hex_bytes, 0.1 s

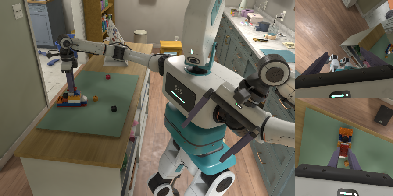R -384 651 1108, 0 100 0, -11 0 99, 31. L 182 448 496, -43 90 7, -73 -39 56, 128. Base. Camera 770, 2 53 84, 100 -4 0

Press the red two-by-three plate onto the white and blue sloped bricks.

8007FD81F800800800D8B800800800800800800000800800800
